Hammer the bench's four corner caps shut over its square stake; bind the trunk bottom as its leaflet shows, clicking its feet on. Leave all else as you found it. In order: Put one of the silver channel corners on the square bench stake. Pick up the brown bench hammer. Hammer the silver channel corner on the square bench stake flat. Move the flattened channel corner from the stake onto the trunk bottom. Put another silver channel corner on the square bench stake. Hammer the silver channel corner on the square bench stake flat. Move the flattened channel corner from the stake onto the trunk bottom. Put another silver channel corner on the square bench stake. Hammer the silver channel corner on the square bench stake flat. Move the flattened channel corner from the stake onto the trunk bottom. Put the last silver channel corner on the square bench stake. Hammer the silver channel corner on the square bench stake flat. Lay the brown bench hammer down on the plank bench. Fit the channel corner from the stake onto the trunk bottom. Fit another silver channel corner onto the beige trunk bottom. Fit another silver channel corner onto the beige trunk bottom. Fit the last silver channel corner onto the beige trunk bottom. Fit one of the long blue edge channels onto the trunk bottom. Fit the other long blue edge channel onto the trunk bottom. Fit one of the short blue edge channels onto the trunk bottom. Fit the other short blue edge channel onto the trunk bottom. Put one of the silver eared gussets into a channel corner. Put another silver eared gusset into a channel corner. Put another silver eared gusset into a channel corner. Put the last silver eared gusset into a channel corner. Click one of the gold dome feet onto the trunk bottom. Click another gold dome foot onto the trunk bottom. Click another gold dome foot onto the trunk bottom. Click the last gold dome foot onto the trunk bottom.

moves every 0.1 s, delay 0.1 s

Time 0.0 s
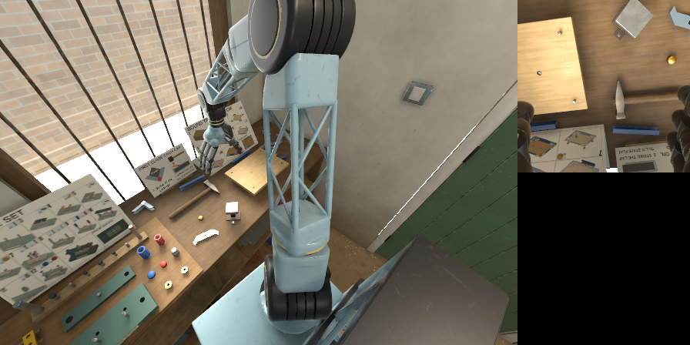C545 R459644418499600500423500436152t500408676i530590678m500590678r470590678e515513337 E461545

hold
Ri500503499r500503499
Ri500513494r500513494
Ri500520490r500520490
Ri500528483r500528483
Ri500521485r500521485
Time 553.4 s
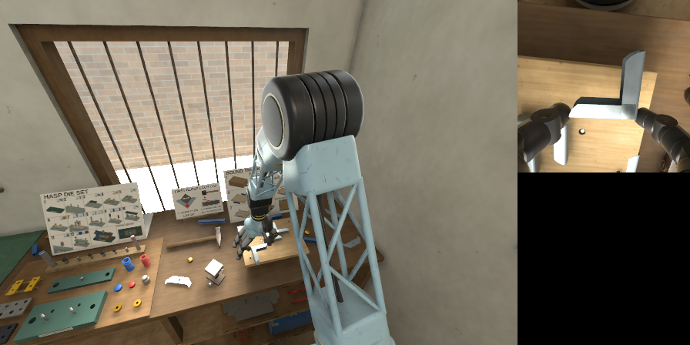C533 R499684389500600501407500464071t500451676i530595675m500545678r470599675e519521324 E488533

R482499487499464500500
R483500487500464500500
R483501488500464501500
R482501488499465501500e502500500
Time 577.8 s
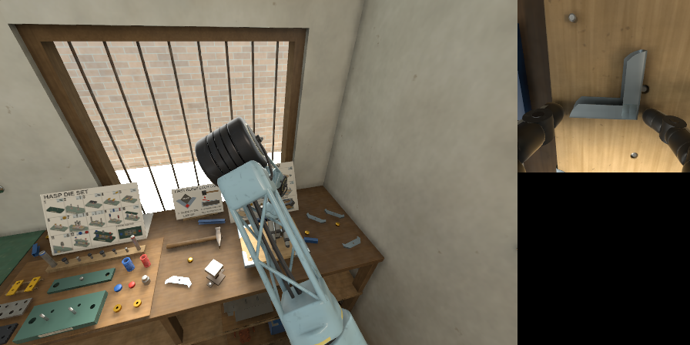C533 R517693423500600500524500403089t500443675i530625657m500555678r470623659e488546342 E488533

Rt500511500m500489500
Rt500503500i500499501m500495500r500502498
Rt500506500i500494505m500491499r500499501
R500499500t500508500i500493506m500487499r500494505
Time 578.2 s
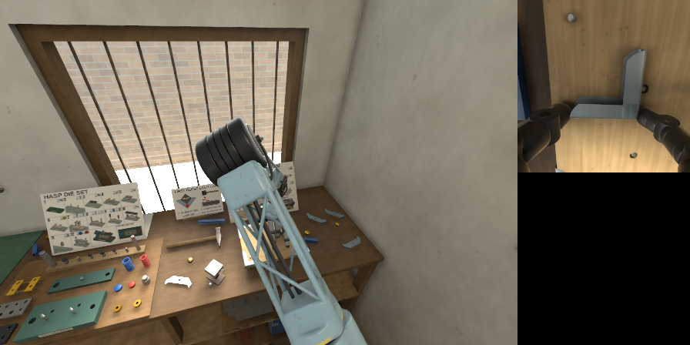C533 R517693422500600500524500403074t500451676i530625657m500548678r470622660e488546342 E488533

R500495500i500492506m500488499r500492507
R500490500t500509499i500492506m500487499r500491507
R500485500t500509499i500492506r500493505
R500481500i500492505r500495503
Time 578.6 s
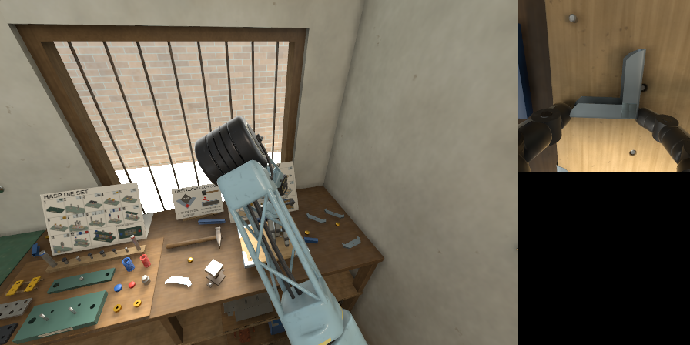C533 R517691422500600500524500403071t500452676i530616664m500546678r470614666e488545341 E488533

R502476501500499500500i500492505m500487498r500497502
R504472502500497500500i500492505e502490488
R507475504500488500500i500492505e507490492
R509481507500478500500i500492505e515490498
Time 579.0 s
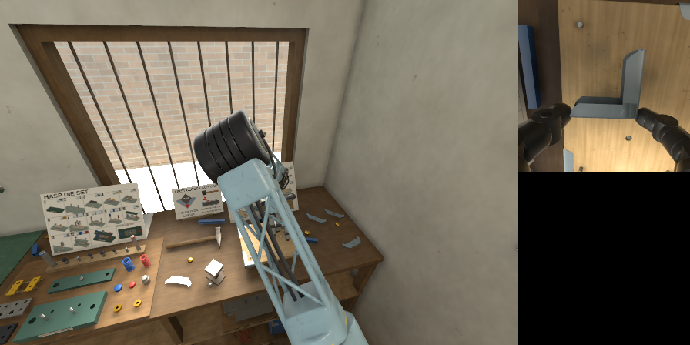C533 R518682423499600500526500403071t500452676i530606670m500546678r470605672e489541336 E488533

R514486509499470500500i500492504e522490504
R516488511499465500500
R516492510500463500500
R516494511500463500500
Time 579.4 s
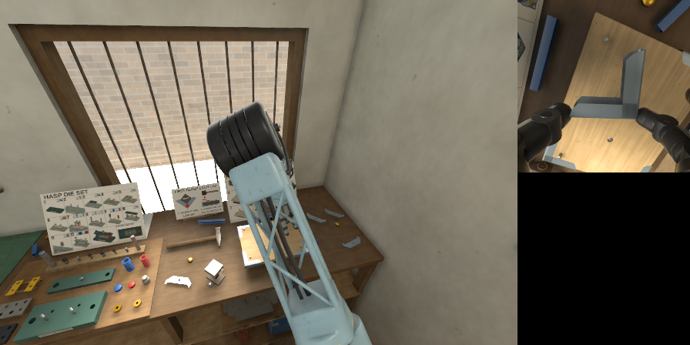C533 R523675426500600500561500421071t500452676i530597676m500546678r470606672e497537337 E488533

R516496510500463500500
R515497510500463501500
R515498509500463501500
R516499509500463500500
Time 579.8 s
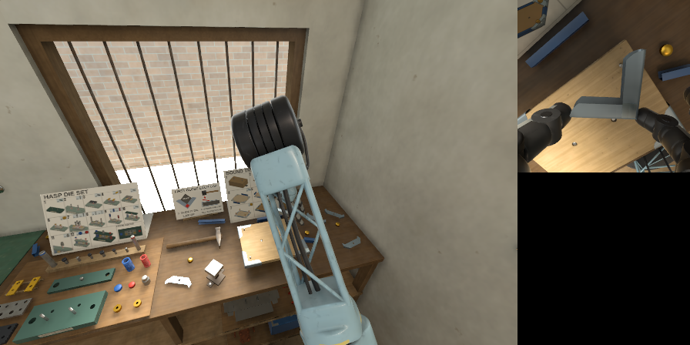C533 R530673431500600500596500470071t500452676i530596676m500546678r470606672e510535341 E488533

R515500509500463500500
R514500509500463501500
R514500508500463501500
R514501508500463500500
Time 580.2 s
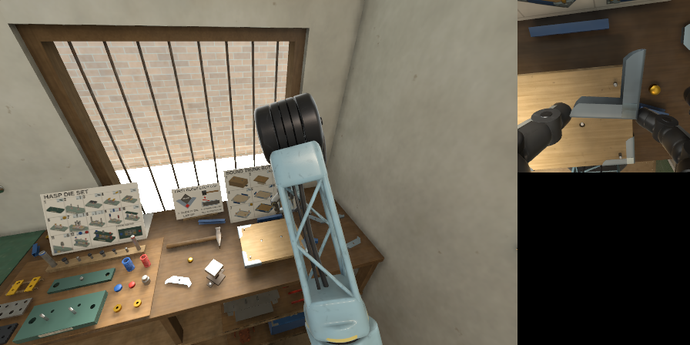C533 R536673435500600500597500524071t500452676i530596676m500546678r470606672e519534345 E488533

R514503509500463500500
R515504509500463500500
R515506509500463501500
R514506509500463501500
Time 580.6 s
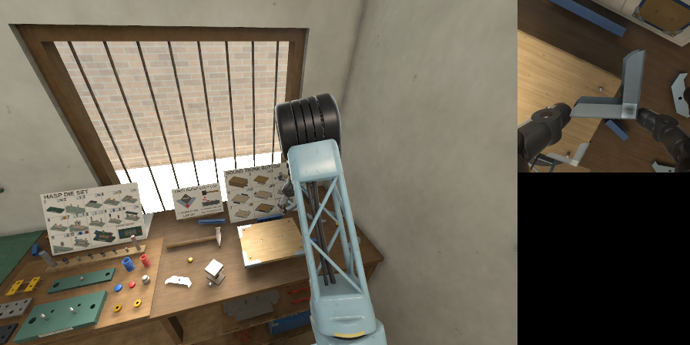C533 R541674438500600500576500565071t500452676i530596676m500546678r470606672e526535348 E488533

R513509509500463500500
R513511508500463500500
R512514507500463500500
R512517507500464501500
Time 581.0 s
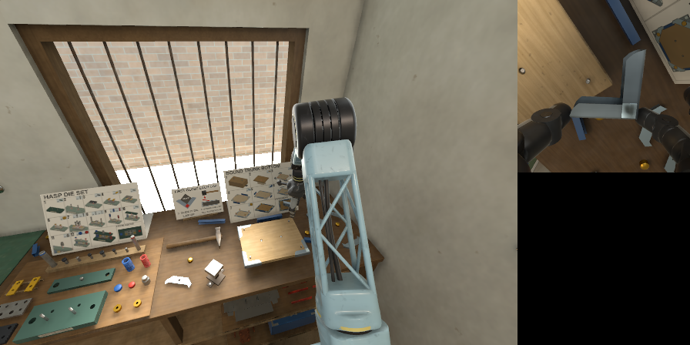C533 R547678442500600500525500597071t500452676i530596676m500546678r470606672e537538353 E488533

R509519505500466501500
R507520504501471501500
R505524503501482500500
R504529502500492500500
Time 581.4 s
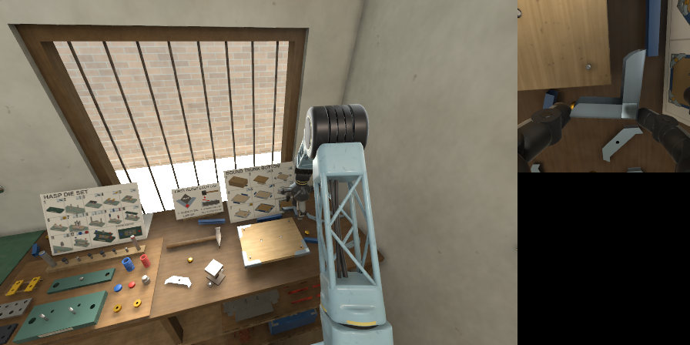C533 R551685444500600500483500599071t500452676i530596676m500546678r470606672e543541357 E488533

R501529502
R501525500
R500514499501500500500
R500505499
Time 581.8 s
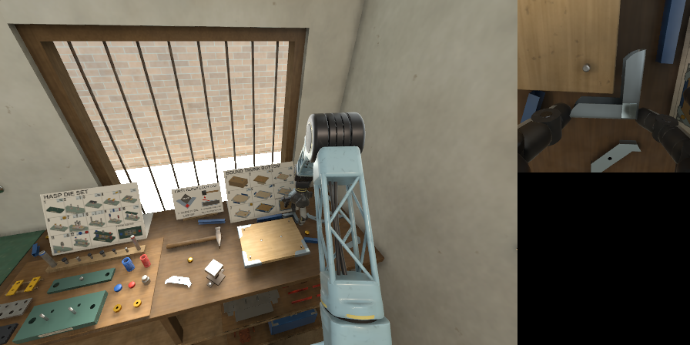C533 R552696445500600500476500597071t500452676i530596676m500546678r470606672e545547363 E488533

hold
hold
R499499497500501501500
R498498493500501503500
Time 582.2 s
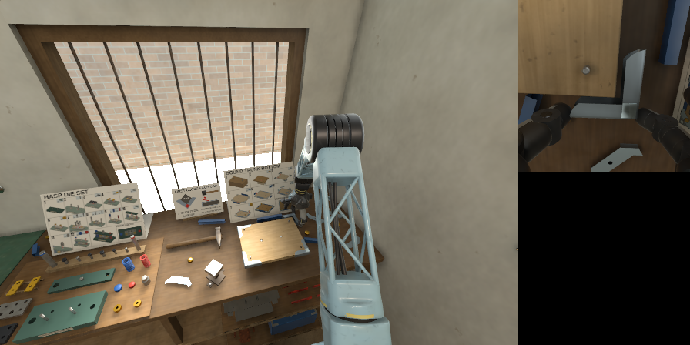C533 R552698445500600500476500597071t500452676i530596676m500546678r470606672e545547363 E488533

R498498491
R499499492
R498500492
R498500492
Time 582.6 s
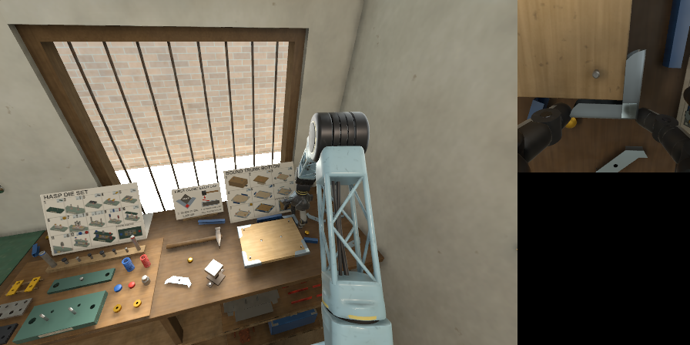C533 R551697442497600500477499597071t500452676i530596676m500546678r470606672e547545361 E488533

R499500492
R499500493
R499500495
Rt500507499i500499500m500490499r500502499
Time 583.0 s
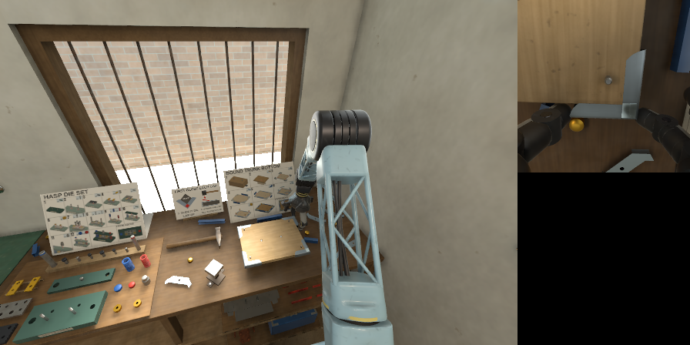C533 R551697439497600500477499597071t500452676i530596676m500546678r470606672e547544360 E488533

Rt500502500m500497500r500501500
Rt500499500i500501500m500501500
Ri500501500
Rt500499500
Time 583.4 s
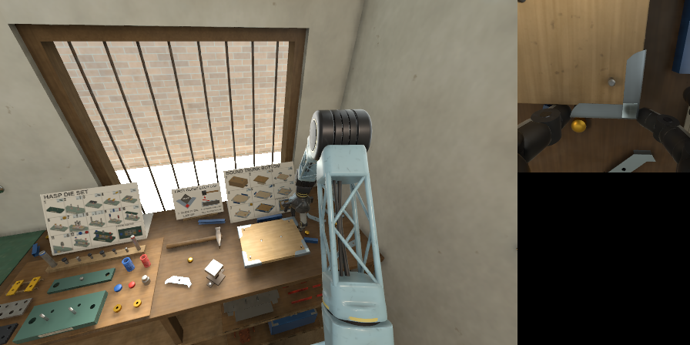C533 R550697438497600500477499597075t500450676i530596676m500548678r470605672e547544360 E488533

Rt500499500m500501500
Rt500496500m500502500
Rt500492500i500509495m500507500r500507496
Rt500491500i500517490m500508500r500507495
Rt500494500i500519489r500513490
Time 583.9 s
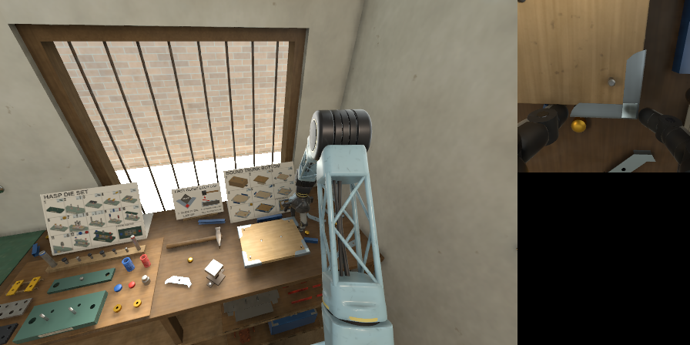C533 R550697438497600500477499597083t500446676i530600674m500552678r470608670e547544360 E488533

Ri500518488r500514489
Ri500512491r500511491
Ri500507494
Ri500504496r500503497
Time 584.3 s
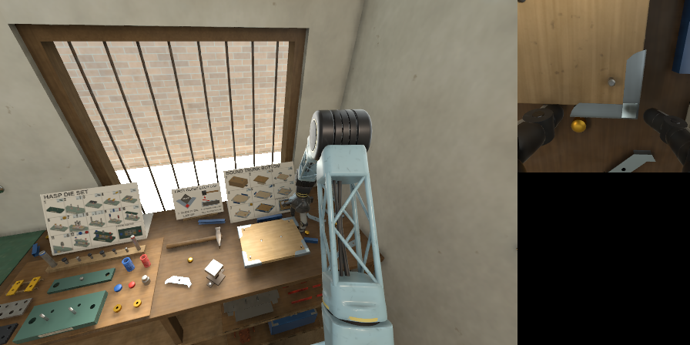C533 R550697438497600500477499597091t500442676i530621660m500556678r470622659e547544360 E488533

hold
Ri500503497
Ri500503497
R501500500
R507500502500500499500
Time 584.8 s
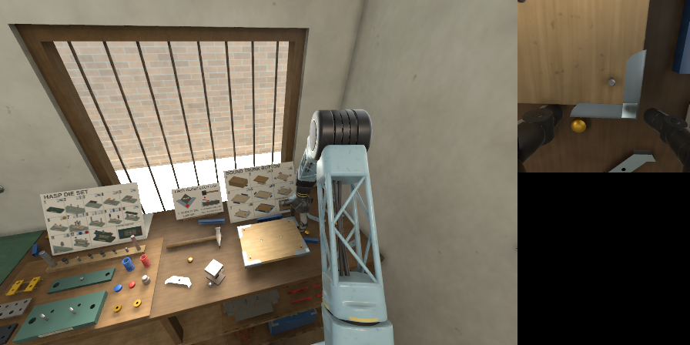C533 R550697438497600500477499597092t500442676i530621661m500556678r470624657e547544360 E488533

R513500502500499497500t500501500i500504496m500499500
R513500494t500502500i500504497m500495500r500499501
R508500484t500501500i500504496m500499500r500501500
R504499481t500502500m500496500r500500501
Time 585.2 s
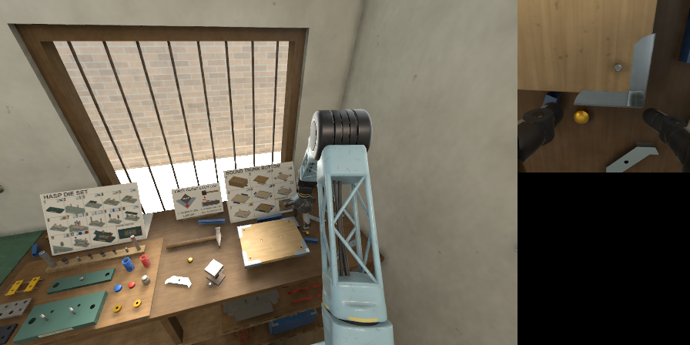C533 R555698436500600500476500597088t500443676i530622659m500554678r470625657e547543359 E488533

R500499484t500499500i500502498m500502500r500500499
R496500490r500499500
R492500493t500499500m500502500r500501499
R492500497
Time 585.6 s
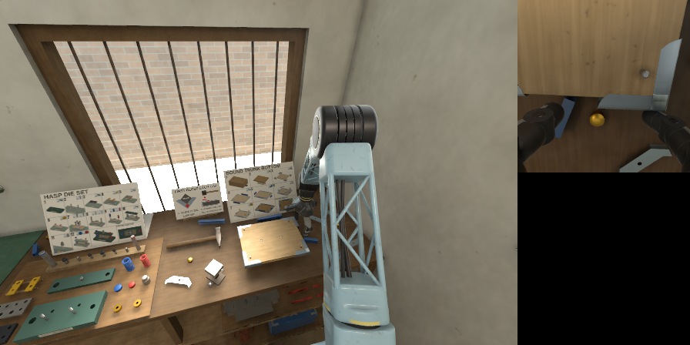C533 R554697431500600500476500597090t500442676i530625657m500555678r470624657e547541356 E488533

R493500498
hold
R500499500
R503496501
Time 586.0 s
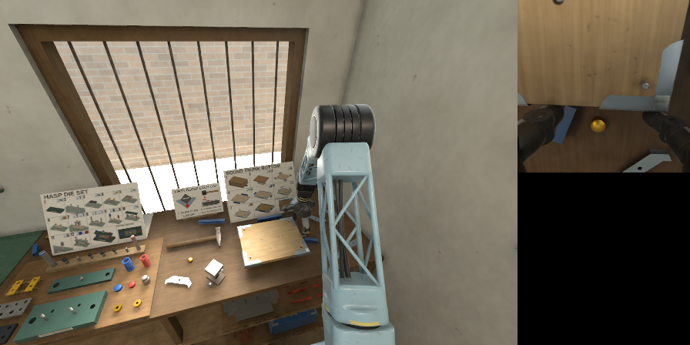C533 R552697431500600500476500597090t500442676i530625657m500555678r470625657e546540356 E488533

R506492501
R506487501
R504484501
R502483501
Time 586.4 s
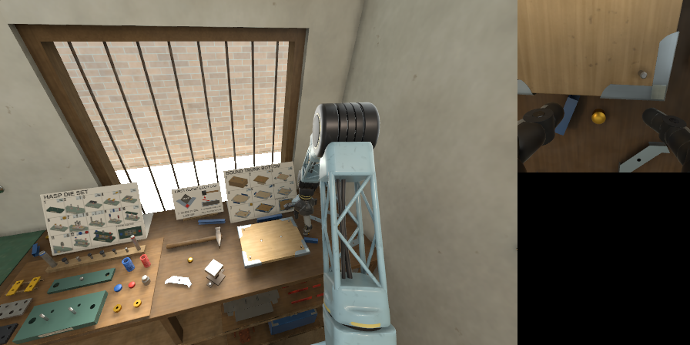C533 R554693431500600500476500597090t500442676i530625657m500555678r470625657e547538354 E488533

R502485500
R502491500
hold
hold
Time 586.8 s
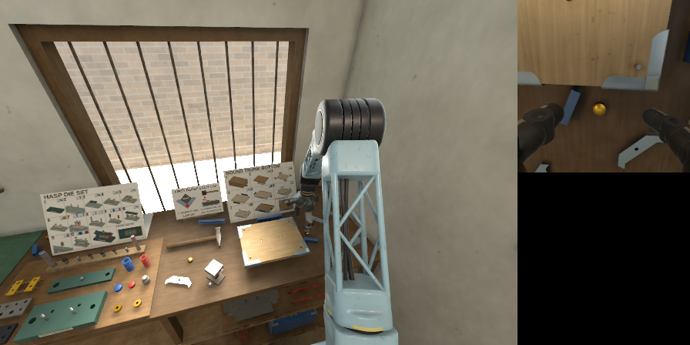C533 R555689431500600500476500597090t500442676i530625657m500555678r470625657e547536351 E488533

hold
R496492502500503500500t500498500m500502500
R492485506500507501500t500495500m500506500
R484486511500513502500t500491500m500509500
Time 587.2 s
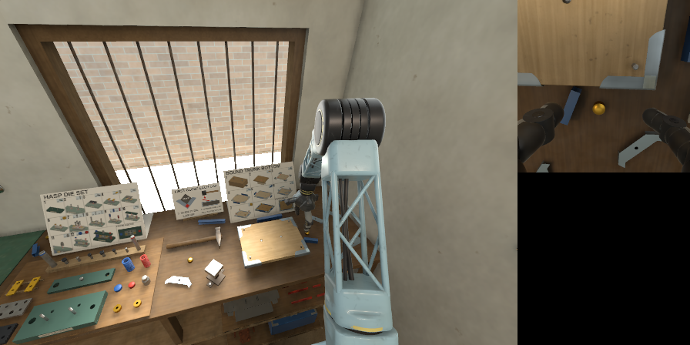C533 R553686432499600500480500598093t500441676i530624657m500557678r470625657e546535350 E488533

R478494515500519502500t500489500m500511500
R474499518499524503500t500488500m500511500
R473499519500527503500t500488500m500511500
R474499518501529504500t500488500m500511500
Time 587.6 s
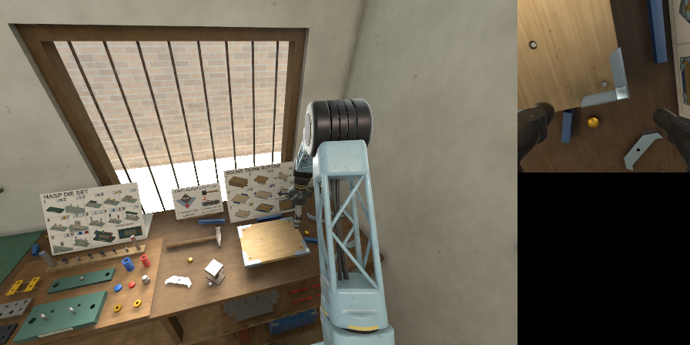C533 R543684439496600500513500599120t500428676i530624657m500571679r470625657e539538353 E488533

R474500517502530504500t500490500m500511500e478507505
R473500518502531504500t500488499m500511499e477506503
R472500518502532503500t500487499m500511499
R474501517503532503500t500493501m500509500
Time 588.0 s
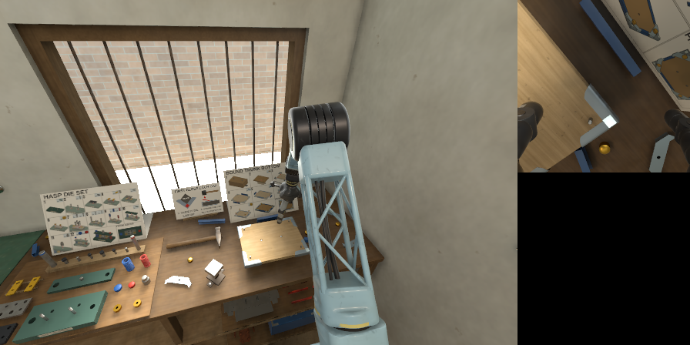C533 R533684445492600504550500587144t500416676i530624657m500583678r470625657e533540354 E488533

R474502517504531503500
R474504517504530502500t500496500
R473507517504528502500
R475512516504526502500t500497499
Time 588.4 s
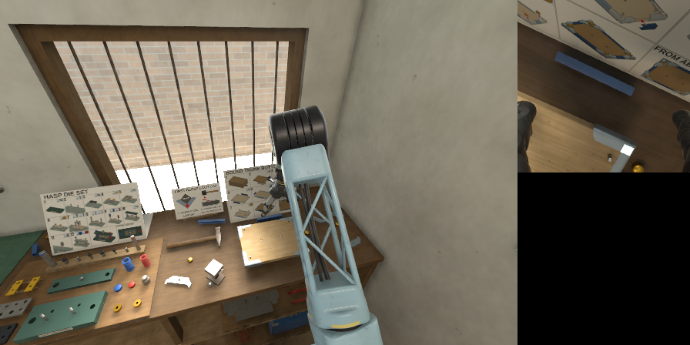C533 R521685453492599513585500553152t500408676i530624657m500591678r470625657e519544355 E488533

R479516514503523501500
R484521511503518500500
R489526507502512500500
R496527503502506500500
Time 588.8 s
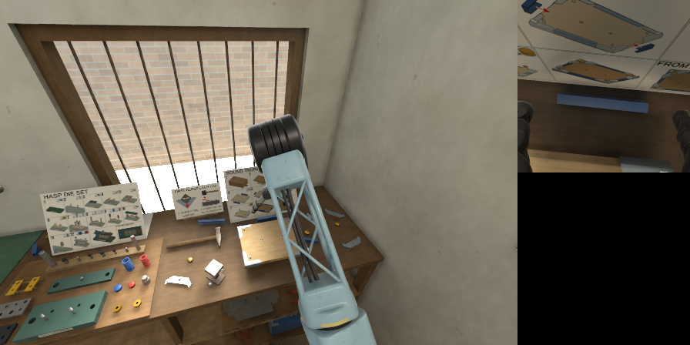C533 R514694458495598518596500528152t500407676i530624657m500591678r470625657e510550359 E488533

R499523501
R500514499
hold
R501500499
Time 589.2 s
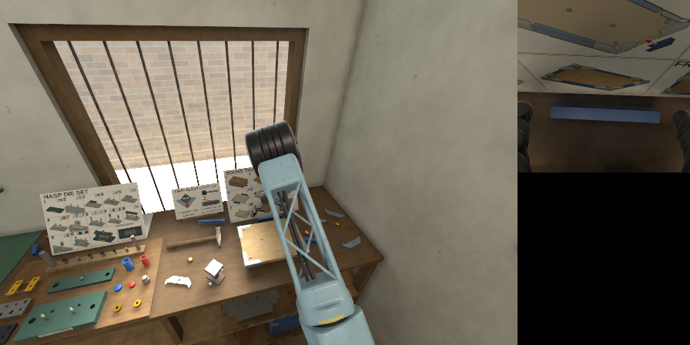C533 R514700458495598519597500526152t500407676i530624657m500591678r470625657e509553361 E488533

hold
hold
hold
R502508497
R504516494500501500500
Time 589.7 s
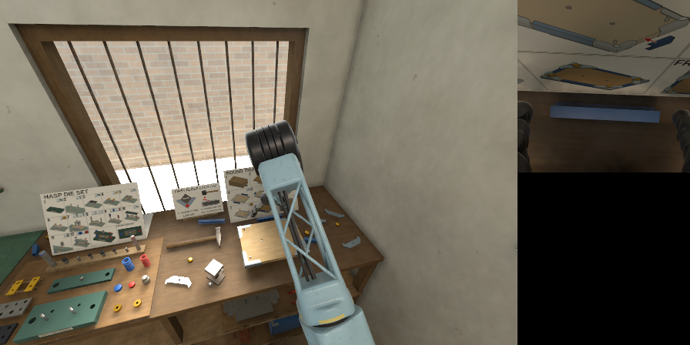C533 R513700458495598519597500526152t500407676i530624657m500591678r470625657e509554361 E488533

R505519494
R503515497
R501513500
R500511501
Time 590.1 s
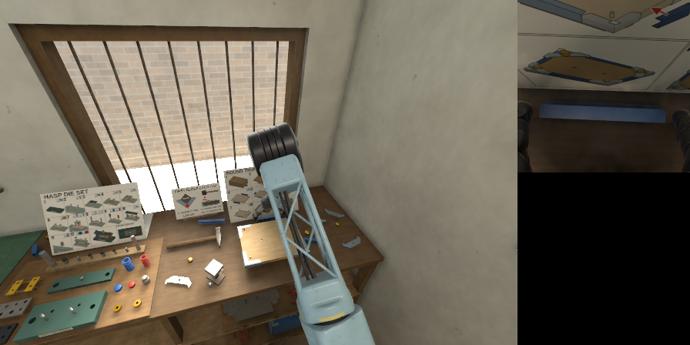C533 R515707456495598519597500525152t500407676i530624657m500591678r470625657e510556363 E488533

R500507501
Rt500502500m500498500
Rt500506500m500495500
Rt500509500m500492500
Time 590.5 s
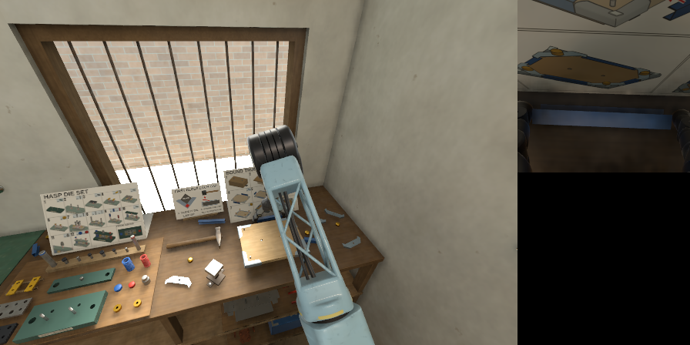C533 R515710457495598519597500525152t500408676i530624657m500589679r470625657e510558365 E488533

Rt500510500m500490499
R500500500t500501501m500498501r500499501
Rt500503502i500495504m500494503r500495504
Rt500506503i500493506m500489505r500493506
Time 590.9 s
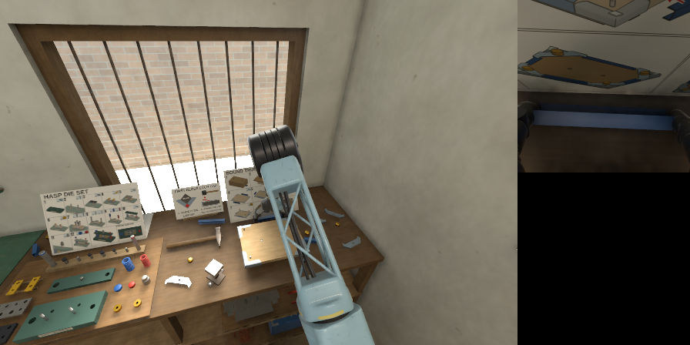C533 R515710457495598519597500525148t500413676i530624657m500585678r470624657e510558365 E488533

Ri500492506r500492506
R500499500t500509503i500492506m500488503r500492506
R500495499i500492506r500492506
R500491498t500508502i500492505r500492505
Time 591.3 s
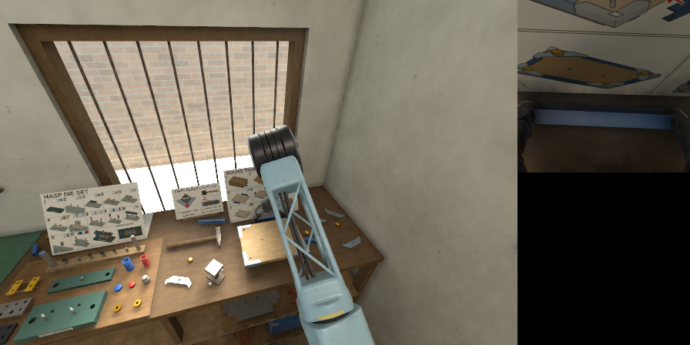C533 R515710457495598519597500525146t500414676i530615665m500583679r470615665e510557365 E488533

R500487498i500492505r500492505
R501485497i500492505r500492505
R501480496i500492505r500492505
R502474495i500492505r500492505
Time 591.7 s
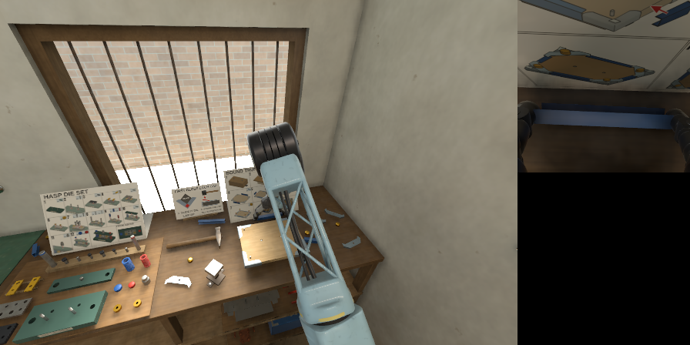C533 R515704456495598520597500525146t500414676i530605671m500583679r470605671e510553361 E488533

R501467496i500492504m500488503r500492504
R501464494
R500462483499500500500
R500465469i500498501r500498501
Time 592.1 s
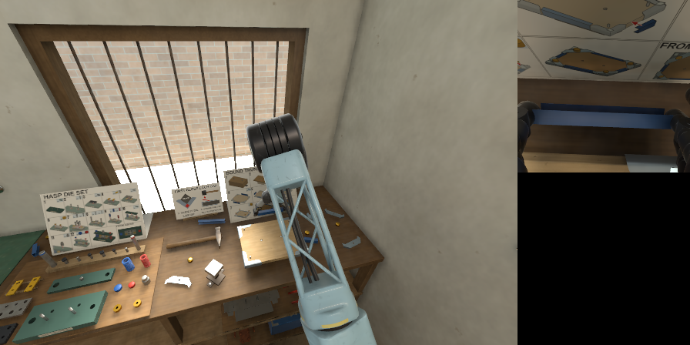C533 R516693454495598520597500525145t500414676i530597675m500583679r470597675e511547356 E488533

R499474454
R499486445
R499496440
R499500440499501500500
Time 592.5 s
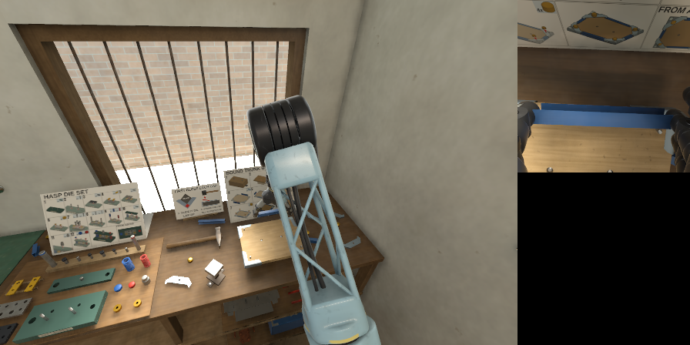C533 R516682434495598520597500525145t500414676i530595676m500583679r470595676e513531337 E488533

R499502444
R499505451
R499511468
R500515485
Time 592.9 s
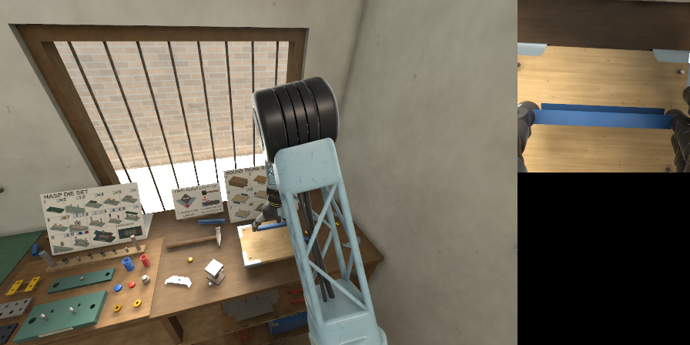C533 R516682414495598520597500524145t500414676i530595676m500583679r470595676e515525329 E488533

R500511496
hold
hold
hold
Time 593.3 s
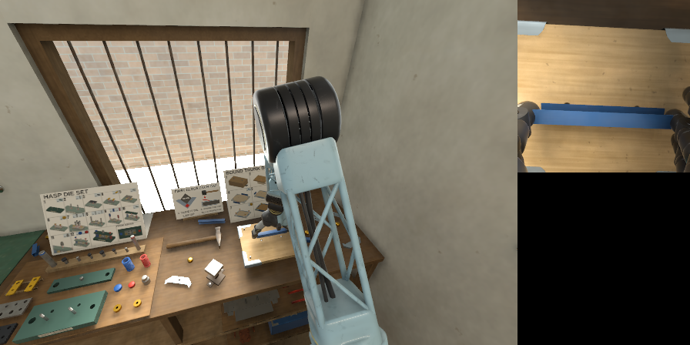C533 R515686410495598519597500524145t500414676i530595676m500583679r470595676e515525329 E488533

hold
hold
R500506500497500499500
R500512500495500498500
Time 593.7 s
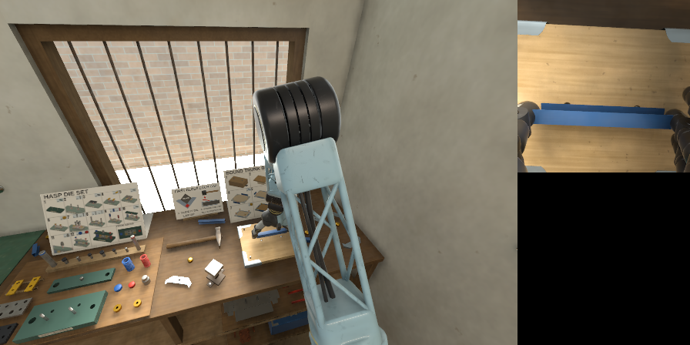C533 R516687410495598519597500524145t500414676i530595676m500583679r470595676e514526330 E488533

R499513500495500498500
R500509500497500498500
R500508500
R500508500
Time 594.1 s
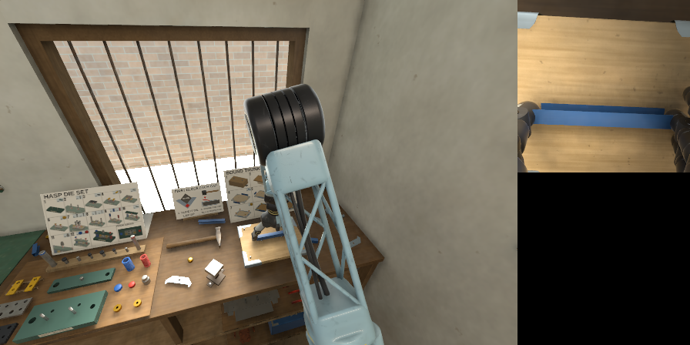C533 R515691410498599513597499524145t500414676i530595676m500583679r470595676e510529334 E488533

R500505500
Rt500506502m500492502
Rt500502501m500497501
Rt500500501m500501500
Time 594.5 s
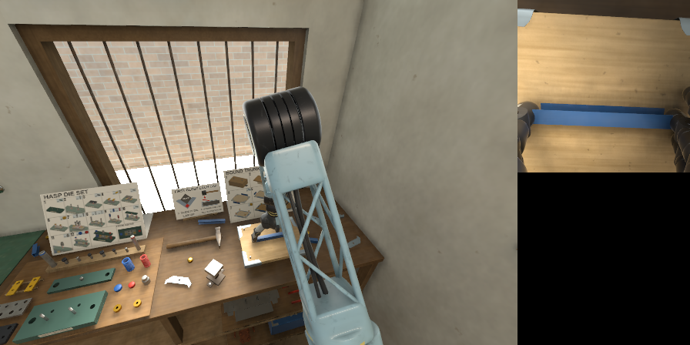C533 R515693410498599513597499524146t500414676i530595676m500583679r470595676e511530335 E488533

Rt500499500
Rm500501500
Rt500499500
Rt500497501m500503501
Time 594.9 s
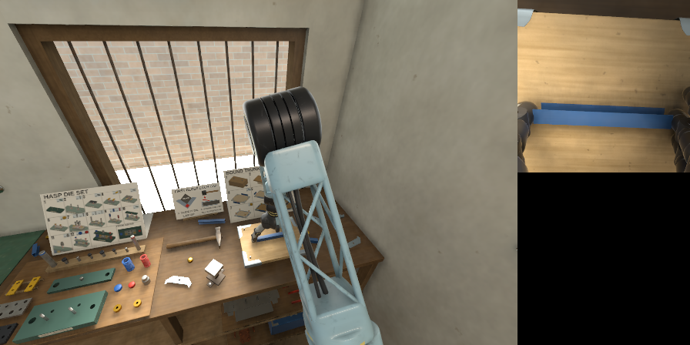C533 R515693410498599513597499524149t500412676i530595676m500585679r470595676e511530335 E488533

Rt500496501
hold
hold
R500499500t500501500m500499500
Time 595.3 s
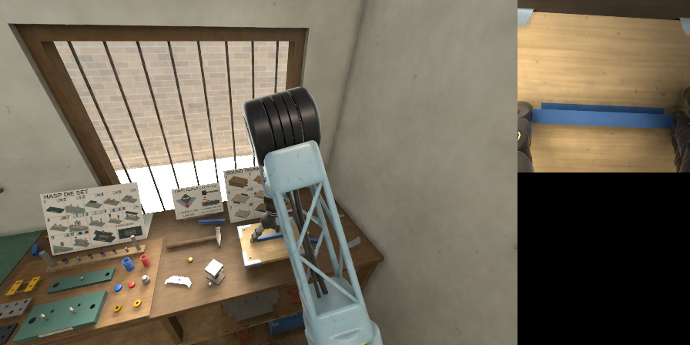C533 R515693410498599513597499524152t500407676i530595676m500588680r470595676e511530335 E488533

R500490500
R500481500t500501500
R500475500500500500500i500510495m500501499r500510495
R500478500t500499499i500517491m500502499r500517491
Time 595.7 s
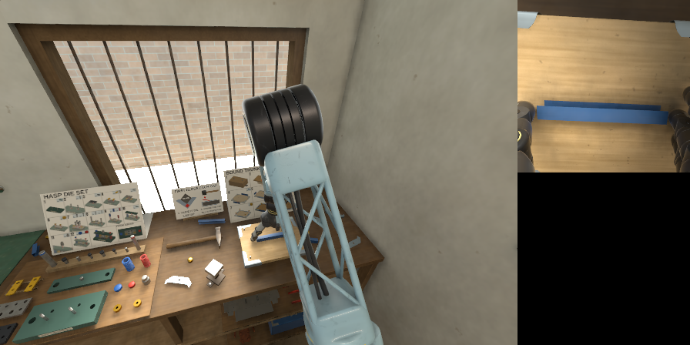C533 R515689410498599513597499525152t500409677i530595676m500587680r470595676e511528332 E488533

R501487501i500520488m500503499r500517490
R500495500i500516489r500516489
Ri500512491r500513490
R500500500t500499500i500509493r500510492
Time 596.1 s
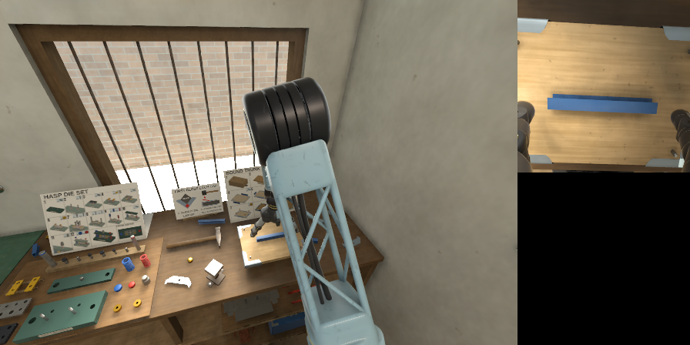C533 R515683410498599513597499525152t500408676i530615665m500590679r470614666e511525328 E488533

hold
Ri500497502r500498501
Ri500489509r500486510
Ri500478515r500475516
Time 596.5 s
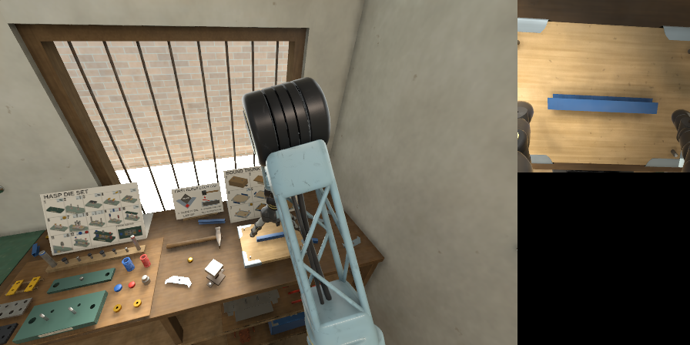C533 R515683410498599512597499525152t500407676i530619662m500590678r470620660e511525328 E488533

Ri500475514r500473516
Ri500480510
hold
Ri500496501
